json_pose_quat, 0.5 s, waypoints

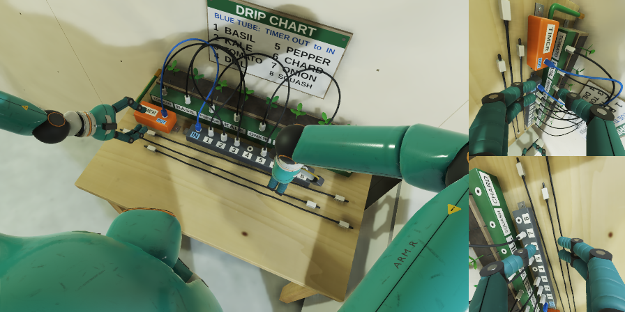R 456 -154 853, 21 -3 -98, -96 18 -21, 34, tips 0 -26 145, 12 25 146, -12 26 146. L 458 263 856, 71 -35 -61, 68 14 72, 34, tips 0 26 145, 12 -25 147, -12 -25 147. Base. Camera 91 -140 1567, 45 15 -88, 38 -92 3
{"right": {"position": [0.456, -0.154, 0.853], "rotation": [0.071, -0.636, 0.764, -0.081], "gripper": 0.034, "thumb": [0.000, -0.026, 0.145], "index": [0.012, 0.025, 0.146], "middle": [-0.012, 0.026, 0.146]}, "left": {"position": [0.458, 0.263, 0.856], "rotation": [0.416, 0.641, 0.628, 0.148], "gripper": 0.034, "thumb": [0.000, 0.026, 0.145], "index": [0.012, -0.025, 0.147], "middle": [-0.012, -0.025, 0.147]}, "base": [0.000, 0.000, 0.000]}

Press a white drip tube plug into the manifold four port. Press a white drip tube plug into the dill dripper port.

{"right": {"position": [0.456, -0.155, 0.852], "rotation": [0.075, -0.632, 0.767, -0.083], "gripper": 0.033, "thumb": [0.000, -0.025, 0.145], "index": [0.012, 0.024, 0.146], "middle": [-0.012, 0.025, 0.146]}, "left": {"position": [0.444, 0.274, 0.851], "rotation": [0.367, 0.670, 0.608, 0.217], "gripper": 0.033, "index": [0.012, -0.024, 0.146]}, "base": [-0.001, -0.001, 0.000]}
